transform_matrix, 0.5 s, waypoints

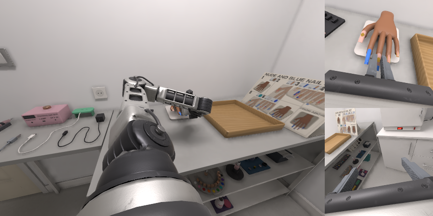R 379 -301 242, 76 49 -42, 55 -84 0, 110. L 314 615 80, 3 81 -58, 100 -4 0, 10. Base. Head 78 27. Camera 59 90 395, 19 87 -45, 98 -21 0
right matrix: 0.353 0.546 0.760 0.379 0.231 -0.838 0.495 -0.301 0.907 0.001 -0.422 0.242; gripper: 0.110
left matrix: 0.022 0.999 0.030 0.314 0.581 -0.038 0.813 0.615 0.814 0.000 -0.582 0.080; gripper: 0.010
base: 0.000 0.000 0.000
head: 1.360 0.471

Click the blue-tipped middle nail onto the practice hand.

left matrix: 0.023 0.999 0.029 0.314 0.597 -0.037 0.801 0.613 0.802 -0.001 -0.598 0.065; gripper: 0.006
